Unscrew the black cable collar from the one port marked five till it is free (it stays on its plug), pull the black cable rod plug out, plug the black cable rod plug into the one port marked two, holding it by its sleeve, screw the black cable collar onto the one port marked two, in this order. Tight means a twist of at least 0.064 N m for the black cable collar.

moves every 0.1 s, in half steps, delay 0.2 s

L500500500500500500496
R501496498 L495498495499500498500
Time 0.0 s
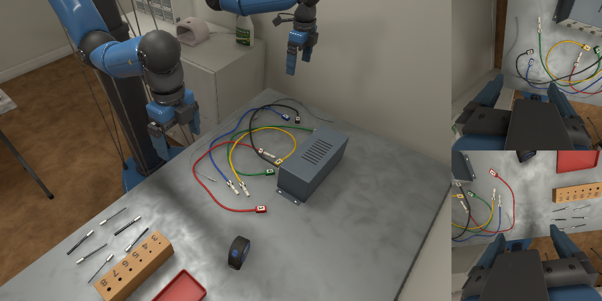C545 R469621377500600500437500422094e416587431 L557633479500600500437500422094e491586523

R500492494499500498500 L488496484497500495485
R502484486495502495500 L473490470495502488500
R503474476493504494500 L456484455491502481488
R504466470492504492500 L444478447487502478500
R504464470490504491500 L438472446485504479488
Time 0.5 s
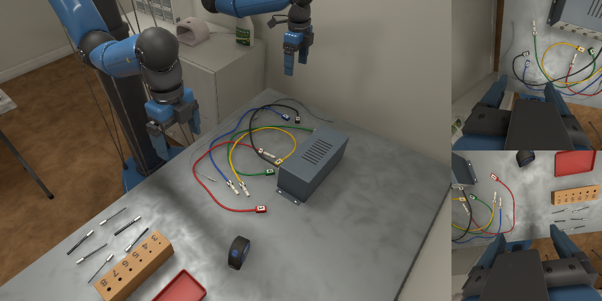C545 R470618375502600498436500423094e416587431 L552631474507600497437502423072e487588523

R502464469490504491500 L433468448483504479500
R502464469490504491500 L431466456483504481489
R504464472492504492500 L430462462480504482500
R503464474491504493500 L430458468480502484497
R500472477491502493500 L442464476483502487500
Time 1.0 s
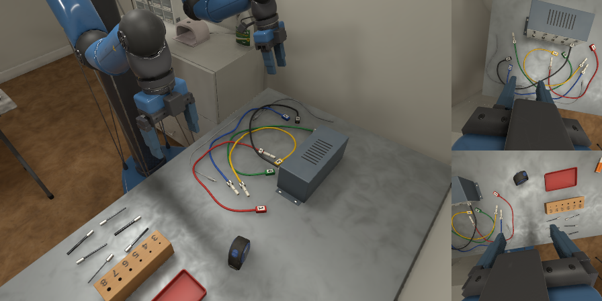C545 R471609366510599489433498425094e416585427 L534623461526595481435503424044e471595527

R498482485495502496500 L461476485488502492500
R500490494497502497500 L479486492
L494496498498502499500
R502500499500500500500 L500500500
hold
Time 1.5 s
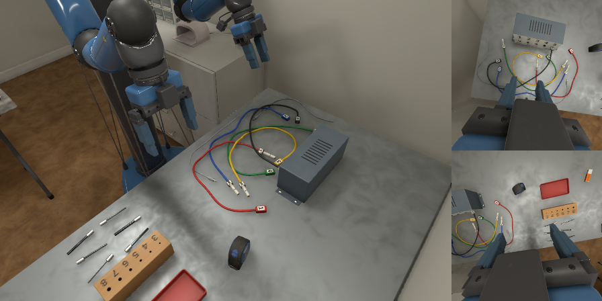C545 R471603362515597483432498427094e417583425 L523615456534589470434500425041e462598532

hold
B502498500
B506494500
R498500499 B512488500
B518482500
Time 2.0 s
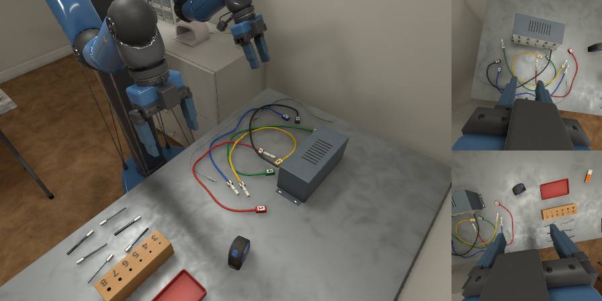C545 R471603361514598483432497427094e417583425 L523615456534589469433500425041e462599532

B523477500
B527473500
B530470500
B531469501
B530470501
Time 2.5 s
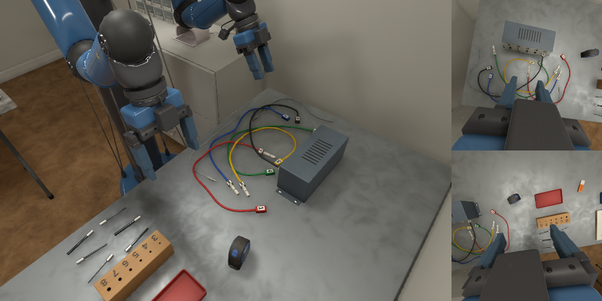C545 R473603344514598483432497427094e418583410 L525616438534589470433500425041e463599517

B528472500
B526475500
B522478500
B517482500
B512488500
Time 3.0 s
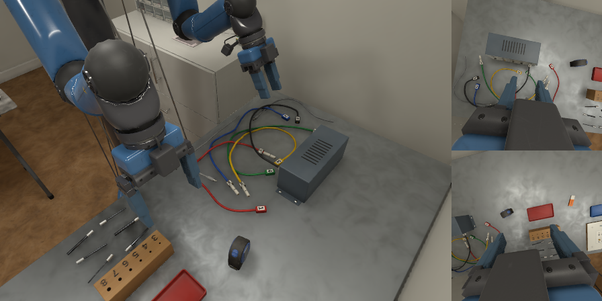C545 R476603322514598484432498427094e421583387 L527616416534589470434500425041e466599495

B506495500
hold
hold
hold
R500508500e500508500 L500508500e500508500
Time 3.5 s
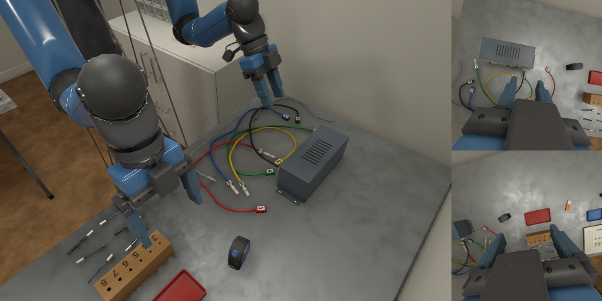C545 R476603316514598484432498427094e422583379 L528616410534589470433500425041e467599487

R499524496e500522500 L499522496e500522500
R500536494e500534500 L499534496e500534500
R501542498e500540500 L501542498e500540500
R499550502e498544501 L500550500e497542503
R499548504e497544503 L499548504e497542503
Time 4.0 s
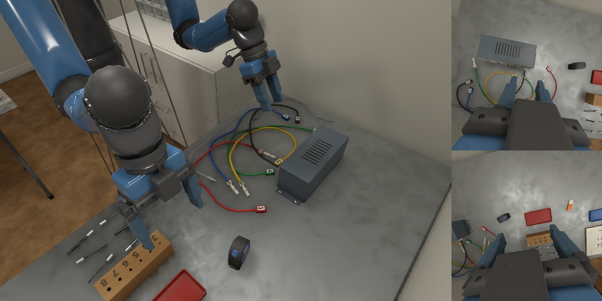C545 R476609316514598484432498427094e422588380 L528621410534589470433500425041e466603487

R499540502e500540500 L499542504e499540502
R500538500e500540500 L500538500e500540500
R500540500e500540500 L501540498e500540500
R500540500e500540500 L501540498e500540500
R500536500e501538498 L500536500e501540498
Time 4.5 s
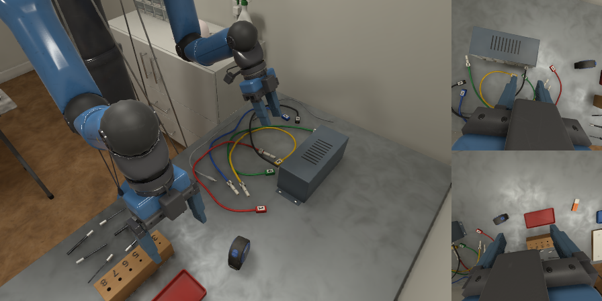C545 R476622316514598483432498427094e421599380 L528634411534589470433500425041e466614487

R500538500e500540500 L499538502e500540500
R499538502e500540500 L499540502e500540500
R499540502e500540500 L499540502e500540500
R500538500e500540500 L500538500e501540498
R500540500e500540500 L500538500e501540498
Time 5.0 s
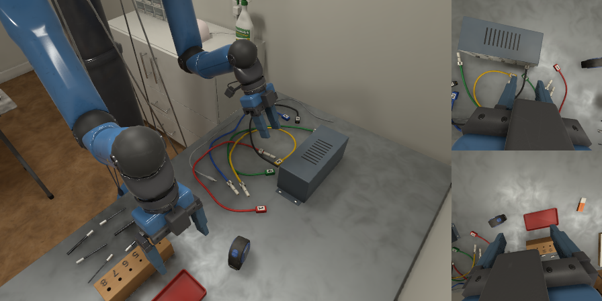C545 R476633316514598483432498427094e421611380 L528645411534589470433500425041e466626487

R500538500e501538498 L500536500e501540498
R500530500e503538497 L500530500e503538497
R498518499e504528495 L500520500e504532495
hold
R500500500
